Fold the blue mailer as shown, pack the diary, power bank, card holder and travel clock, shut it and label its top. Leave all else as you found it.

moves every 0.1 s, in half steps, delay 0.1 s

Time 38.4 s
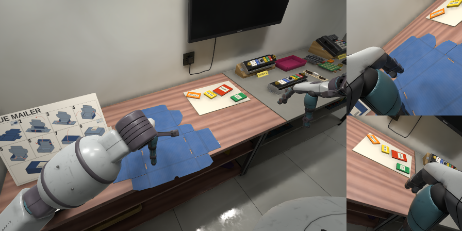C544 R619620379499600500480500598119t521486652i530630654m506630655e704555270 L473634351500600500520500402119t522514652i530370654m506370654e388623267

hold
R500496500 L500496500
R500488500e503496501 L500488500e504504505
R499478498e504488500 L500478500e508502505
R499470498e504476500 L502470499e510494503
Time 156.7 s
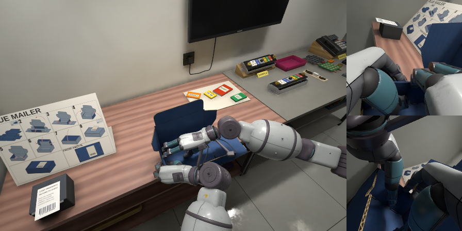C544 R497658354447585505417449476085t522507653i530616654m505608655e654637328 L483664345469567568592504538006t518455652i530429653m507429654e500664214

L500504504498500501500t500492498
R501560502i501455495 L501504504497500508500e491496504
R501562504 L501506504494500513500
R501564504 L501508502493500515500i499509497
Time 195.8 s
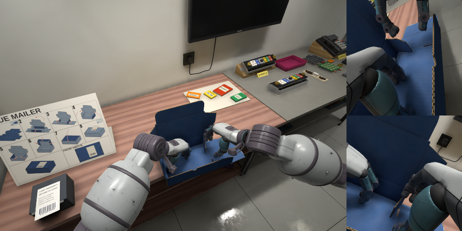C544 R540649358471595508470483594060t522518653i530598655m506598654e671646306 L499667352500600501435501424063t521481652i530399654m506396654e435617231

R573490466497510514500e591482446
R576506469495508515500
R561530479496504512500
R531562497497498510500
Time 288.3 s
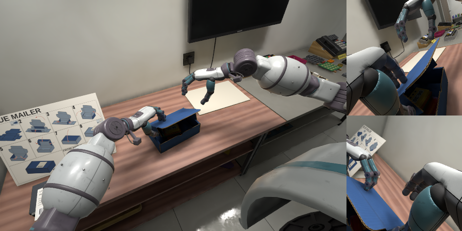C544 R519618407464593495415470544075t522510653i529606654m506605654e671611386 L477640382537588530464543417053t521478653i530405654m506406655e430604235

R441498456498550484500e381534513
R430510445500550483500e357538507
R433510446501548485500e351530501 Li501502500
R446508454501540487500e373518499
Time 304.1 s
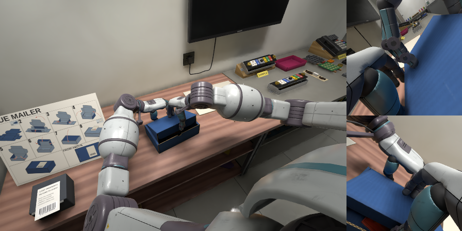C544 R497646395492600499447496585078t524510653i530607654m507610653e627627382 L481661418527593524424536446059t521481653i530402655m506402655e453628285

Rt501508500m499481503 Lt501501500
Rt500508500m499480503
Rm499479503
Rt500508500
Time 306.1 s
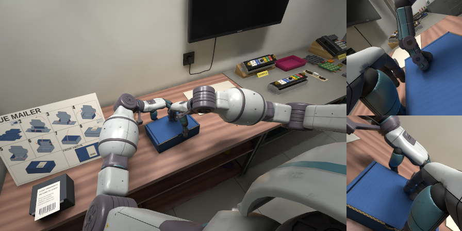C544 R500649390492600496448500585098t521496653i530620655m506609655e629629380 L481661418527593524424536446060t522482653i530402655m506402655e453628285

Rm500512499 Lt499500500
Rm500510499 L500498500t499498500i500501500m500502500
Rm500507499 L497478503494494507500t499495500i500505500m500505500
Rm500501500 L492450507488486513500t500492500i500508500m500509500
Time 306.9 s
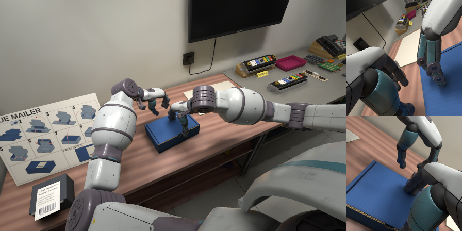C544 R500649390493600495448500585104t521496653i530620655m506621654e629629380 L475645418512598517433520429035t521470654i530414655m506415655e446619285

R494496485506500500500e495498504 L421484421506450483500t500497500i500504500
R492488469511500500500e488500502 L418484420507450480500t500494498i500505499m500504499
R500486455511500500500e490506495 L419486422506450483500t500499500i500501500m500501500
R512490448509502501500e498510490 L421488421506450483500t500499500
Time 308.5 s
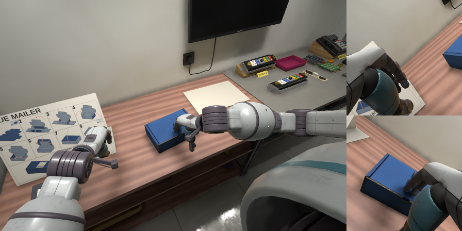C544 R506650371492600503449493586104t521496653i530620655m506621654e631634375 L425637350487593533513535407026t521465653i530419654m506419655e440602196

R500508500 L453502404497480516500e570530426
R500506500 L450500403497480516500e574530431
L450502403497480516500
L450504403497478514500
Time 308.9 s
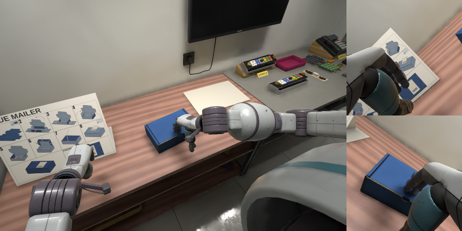C544 R506651371492600504449492586104t521496653i530620655m506621654e632634375 L413636326470591529523537410026t521465653i530419654m506419655e459609176

L451502405497480514500
Rm500499501 L451504405499480515500
L451504405499480515500
L450504403497478516500
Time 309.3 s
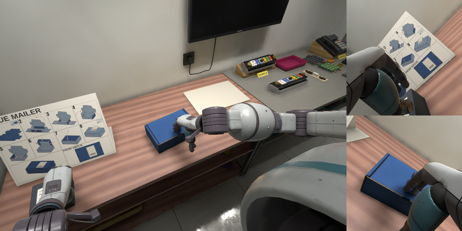C544 R506651371492600504449492586104t521496653i530620655m506621655e632634375 L402636305457587524532539414026t521465653i530419654m506419655e476614165

L449502406497478516500
L456504418499482513500
L468504437499486509500
L481502462498492507500
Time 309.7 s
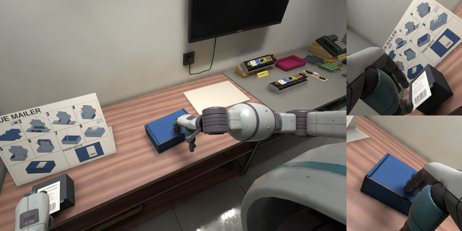C544 R506651371492600504449492586104t521496653i530620655m506621655e632634375 L393636289447583518539542418026t521465653i530419654m506419655e487616160

L492502486
L497502499
Rm500499500
hold
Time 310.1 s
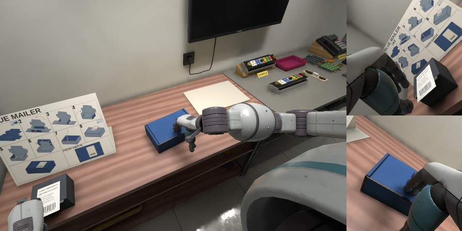C544 R506651371492600504449492586104t521496653i530620655m506620655e632634375 L391636285445582516539542418026t521465653i530419654m506419655e490617159

R500496500 L504506499510498503500
R500484500 L507514497523498509500
R501470502500496500500t500504500i500496500m500497500 L515522494534500517500
R500460504500492500500t500507500i500493500m500493500 L519530495545500523500
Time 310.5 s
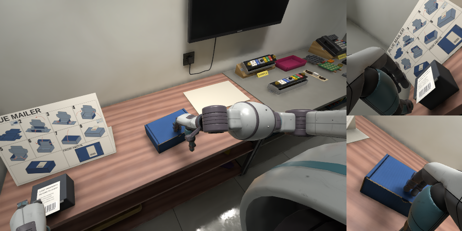C544 R506648371492600504448492585102t522497653i530619655m506619655e631633376 L392638285440575527537556426026t521465653i530419654m506419655e502625161

R499464520499478498500t500510500i500490500m500490500e514466531 L521536494552500525500
R498474539500458496500t500511500i500489500m500489500e539450545 L521540494555500526500
R499480554501446497500t500511500i500489500m500489500e554442548 L513544501553500527500
R498484556499444498500t500511500i500489500m500489500e558442544 L503550514552500525500
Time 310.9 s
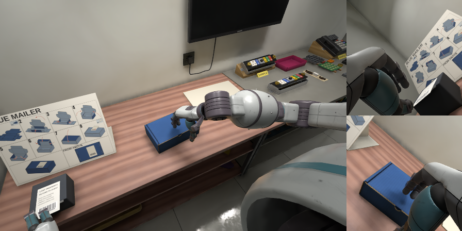C544 R506642378493600503427493568077t522509653i530606655m506607655e637624384 L396645285428548551523585453026t521465653i530419654m506419655e524639169

R498484556499442498500t500510500i500489500m500489500 L496546519547500523500
R497484555499442498500t500510500i500489500m500489500 L493540515537500518500
R497484555499442498500t500509500i500488500m500489500 L490526514523500510500
R498482556499442498500t500509500i500488500m500489500 L489512515512500504500i500499501m500501500
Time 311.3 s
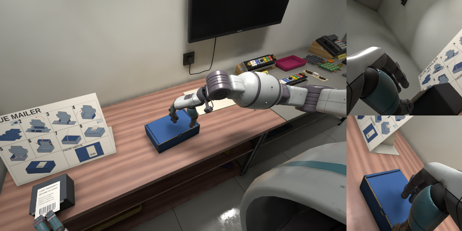C544 R505639388495600501407495536055t522520653i530594655m506595655e644615391 L395652288424523560511597477026t521465653i530419654m506419655e526647179

R498482556499442498500t500509500i500495500m500494500 L485506516505498502500t500499500
R497484555499442498500t500509500i500495500m500494500 L482504520503498501500i500499500
R497486555499442498500t500500499m500498500 L479504523503500501500t500498500i500503500m500502500
R497484555499442498500t500503499i500494499m500496499 L479502523t500498499i500503499m500501499
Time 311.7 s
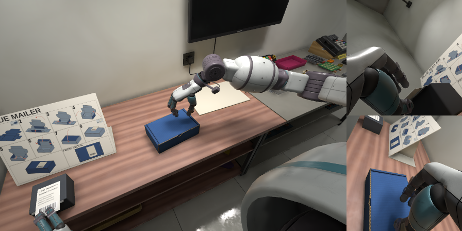C544 R505635399497600500400497494035t522530653i530585655m506586655e645603397 L392653292423519561510598482025t521464653i530418655m506420655e523651185

R497484555500442496500t500501500i500499500m500498500 L482504520t500494499i500505499m500502499
R496484553500442496500t500501500i500499500m500499500 L489502515t500498500i500502500m500502500
R495486544499450498500t500503500i500498500m500499500 L492500507t500498501i500503501m500504501
R498488535499462498500t499501500i500501500m500500499 Lt500498501i500503501
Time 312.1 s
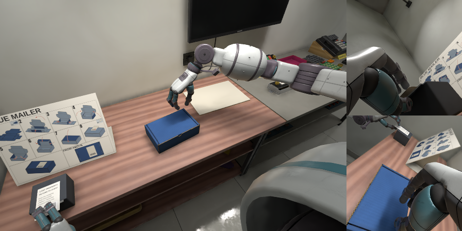C544 R504632410499600500412499453032t522531653i530583655m506583655e636596401 L388653296423518561509598482018t522460653i530422654m506422654e519653189

R500494522501478497500t500502500i500499500m500499500 Lt500496500i500505500m500505500
R499496509501490497500i500502500m500501500 Lt500495500i500507500m500506500
Rt500501500 Lt500495500i500506500m500506500
Lt500496500i500506500m500506500
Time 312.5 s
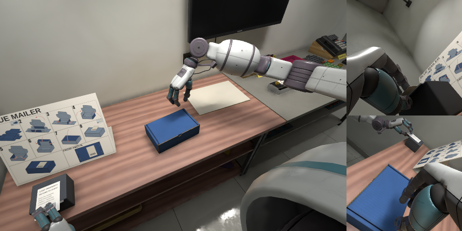C544 R504631414500600499420499440030t522532653i530582654m506583654e629594402 L388653296423519561509598482008t522457653i530428655m506428655e518653190

Lt500495500i500507500m500506500
Rm500499500 Lt500495500
Lt500495500i500504499m500503499
Lt500497499i500504498
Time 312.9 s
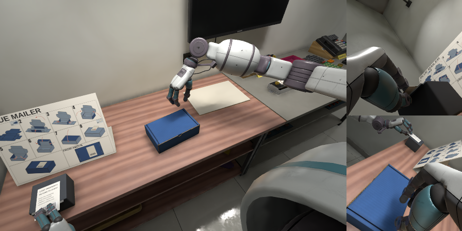C544 R504631414500600500420500441030t522533653i530583654m506583654e629594402 L388653296423519561509598482000t522453654i530433656m506434655e519653189

Lt500494497i500506497m500503498
Lt501491496i499509497m500504498
hold
hold
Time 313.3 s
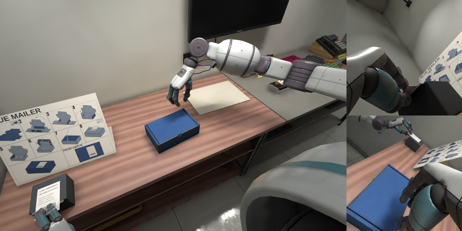C544 R504631414500600500420500441030t522533653i530583654m506583654e629594402 L388653296423518561509598482000t522452653i530434655m506435655e518653190

hold
Li500507497e487488482
Le473476468
Le467470463
L502502499e466470466
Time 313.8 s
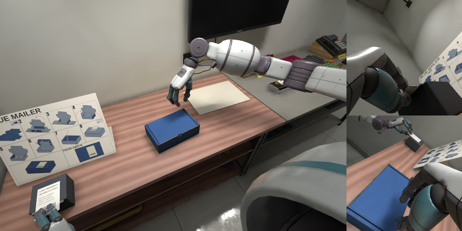C544 R504631414500600500420500441030t522533653i530583654m506583654e629594402 L388653296423518561509598482000t522452653i530434655m505435654e515650186

Le463468465
L501502497e461466466
Le459464466
L501502497e456462468
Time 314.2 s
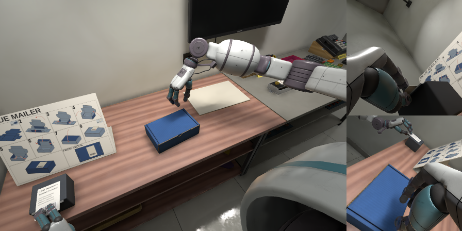C544 R504631414500600500420500441030t522533653i530583654m506583654e629594402 L388653296423518561509598482000t522452653i530434655m505435654e505642178

Le454458468
L501502497e450454470
L502500495497500499500e460462474
L502492495e490482485
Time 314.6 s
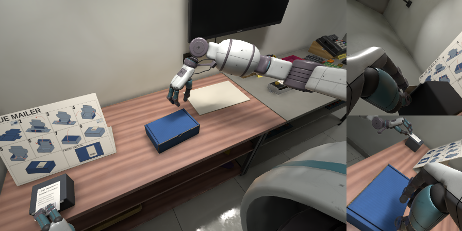C544 R504631414500600500420500441030t522533653i530583654m506583654e629593402 L388653296423518561509598482000t522451653i530434655m505435655e497635173

L504482494e512498491
L505476492e514498491
L505478492e511496489
L502478495e505494492
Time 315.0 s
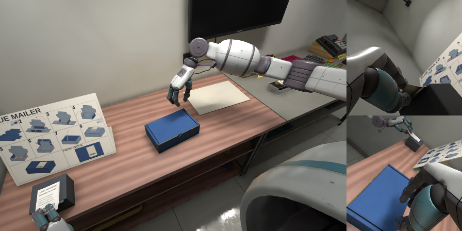C544 R504631414500600500420500441030t522533653i530583654m506583654e629594402 L388650295423519561510598481000t522451653i530434655m505435655e496633171

L505472496
L513458495
L527444498497500499500
L543436507495500498500
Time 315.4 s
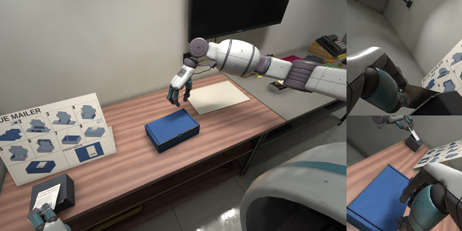C544 R504631414500600500420500441030t522533653i530583654m506583654e629594402 L390644294423519561510598481000t522451653i530434655m505435655e499631168

L556442524e551518500
L567468547t500493498e554540524
L573490569500498500500e556556545
L576498576
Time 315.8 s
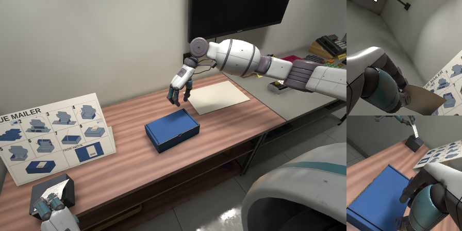C544 R504631414500600500420500441030t522533653i530583654m506583654e629594402 L403633301423522560511597479000t522451653i530435655m505435655e513639172

L576496576
L577496573501500502500
L577496573e560548563
L577498573502500499500e547538555
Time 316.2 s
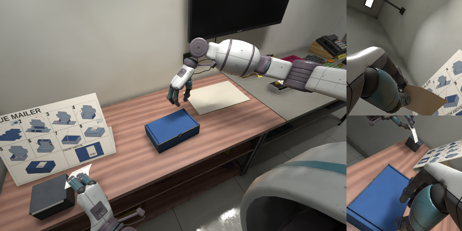C544 R504631414500600500420500441030t522533653i530583654m506583654e629594402 L417633315422522558511597479000t522451653i530435655m505435655e524649182

L577496573e522524541
L577498573500500500500e496514529
L576498572e490514530
L576498572500500500500e490516536
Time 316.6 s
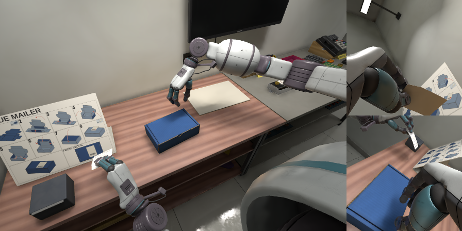C544 R504631414500600500420500441030t522533653i530583654m506583654e629593402 L434632331421522558512597479000t522451653i530435655m505435655e531655193

L577498573e483516539
L577498573500500500500e478516543
L577500573e479518546
L577498573499500498500e472516551
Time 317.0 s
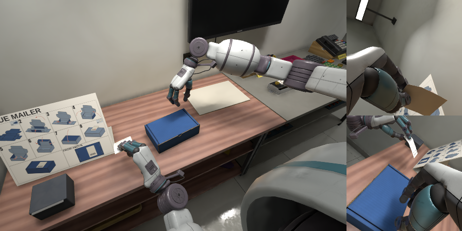C544 R504631414500600500420500441030t522533653i530583654m506583654e629594402 L451632347420522557512597480000t522451653i530435655m505435655e528659201

L576498572e486518559
L576498572500500500500e486518563
L577498573500500500500e479518568
L575496574500500500500e474514572
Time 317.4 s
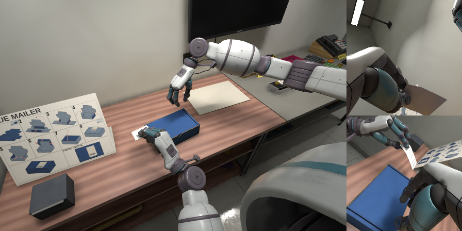C544 R504631414500600500420500441030t522533653i530583654m506583654e629594402 L469632365420522556512597480000t522451653i530435655m505435655e524664218

L575500574e472512577
L577498573500500500500e473510581
L576500572497500499500e466508586
L574506572495500498500e456502592
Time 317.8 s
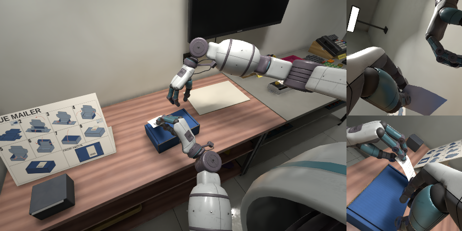C544 R504631414500600500420500441030t522533653i530583654m506583654e629594402 L486632381419522555513597480000t522451653i530435655m505435655e518667235

L567512569492500495500e464498586
L551512556492500495500e490498568
L535510536492502495500e497500544
L516506515i500506498m501504498e496500519
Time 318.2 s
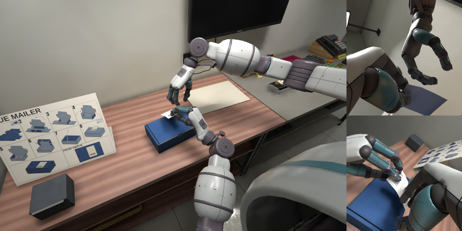C544 R504631414500600500420500441030t522533653i530583654m506583654e629594402 L499634394419527553516596475000t522451653i530435655m505435655e514667250

hold
hold
L497500499500500500500
R497502499 L500504500
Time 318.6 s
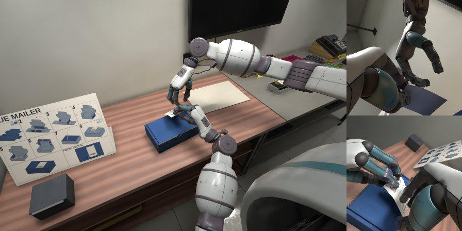C544 R504631414500600500420500441030t522533653i530583654m506583654e629594402 L500635395420528553516595474000t522451653i530435655m506435654e513667251

R488508496 L500510500497500499500e488498502
R477514491 L499518498494500496500e476496505
R465518487500502500500 L497524499492498497500e474494504
R460520485 L499528498492498495500e491496499
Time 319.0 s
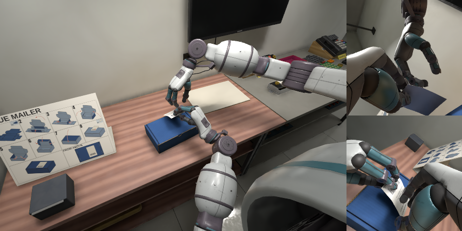C544 R501633413500600499420500441030t522533653i530583654m506583654e625595402 L500637395420531552518594471000t522451653i530435655m506435654e509666251

R460520485 L502528495491500493500e505502492
R466524485 L507526491488500492500e514504486
R478532487 L507524489486500492500
R487536488 L505520492486500492500
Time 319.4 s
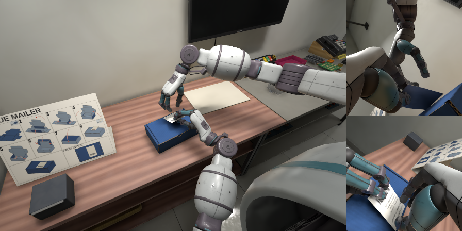C544 R493637410500600499419500441030t522533653i530583654m506583654e620596401 L500643394422538549522591465000t522451653i530435655m506435654e511666250

R493544488 L505520492489500493500
R495540491 L504512494492500495500
R495534493
R498522494e502504499
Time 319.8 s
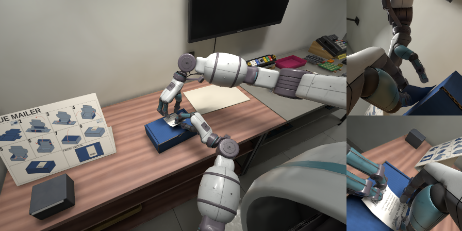C544 R491645408500600499419500441030t522533653i530583654m506583654e618600399 L501647392423545546526587458000t522451653i530435655m506435654e513667248

hold
R500502500
hold
hold
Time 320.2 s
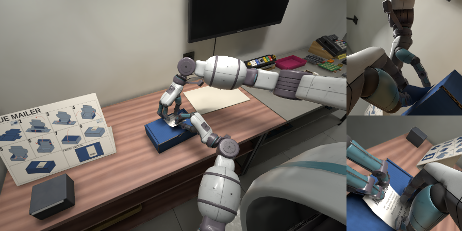C544 R491648407500600500419500441030t522533653i530583654m506583654e618601399 L501647392424546546527587458000t522451653i530435655m506435654e514667248

L502500499
L505500496
L506500493
L504500494
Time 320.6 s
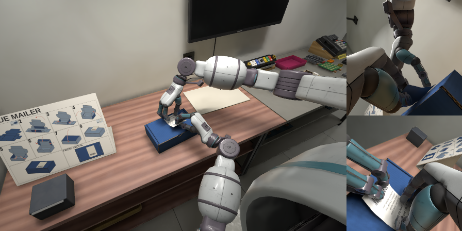C544 R491648407500600500419500441030t522533653i530583654m506583654e618601398 L502647391424546546527587458000t522451653i530435655m506435654e514667247

hold
hold
hold
R502506499
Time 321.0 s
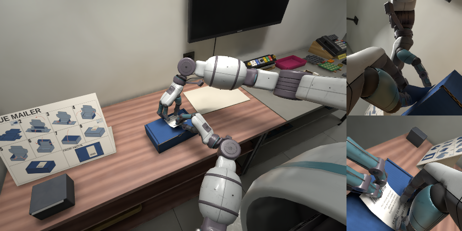C544 R491648407500600500419500441030t522533653i530583654m506583654e618601398 L502647391424546546527587458000t522451653i530435655m506435654e514667247

R503516497
R502522495
R501520497
R500522500
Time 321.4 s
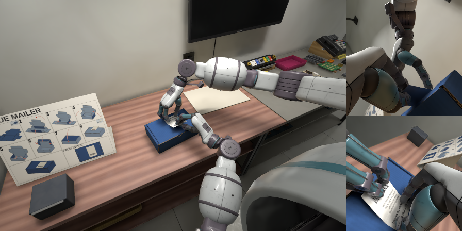C544 R491650406500600500419500441030t521533653i530583654m506583654e618602398 L502647391424546546527587458000t522452653i530435655m506435654e514667247

hold
Rt500502500
R502522499t500505500i500497500m500499500 L500500500
Rt501509498i500495499m500498499
